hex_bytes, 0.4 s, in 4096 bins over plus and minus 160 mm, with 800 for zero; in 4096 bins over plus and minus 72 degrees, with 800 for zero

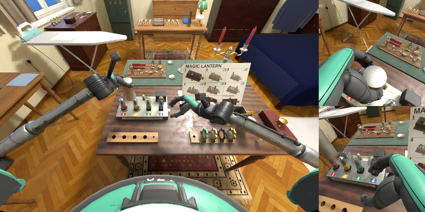R 63 435 337, -74 67 1, 2 1 100, 52, tips 15 13 124, 24 80 125, 6 80 125, -10 40 66, -21 39 60. L -159 355 441, 47 71 52, 74 0 -67, 48, tips 15 -13 124, 24 -75 125, 6 -76 125, -10 -43 56, -22 -42 51. Base. Head 0 50. Camera 645, 0 77 64, 100 0 0

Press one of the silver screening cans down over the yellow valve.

80080080080080080074C80080080080080080080080080080080080080080080082777393B80C7EA80EA72800800800800800800800800800800800800800800800800800800800800
